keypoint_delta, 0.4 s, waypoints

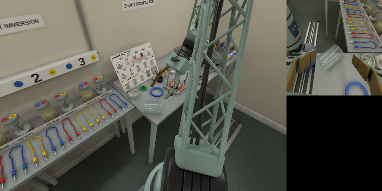R 100 560 628, -55 75 -38, -56 0 83, 129. Base. Camera 738, 0 69 72, 100 0 0

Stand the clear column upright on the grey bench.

R518535429366470556519468607 B500499500
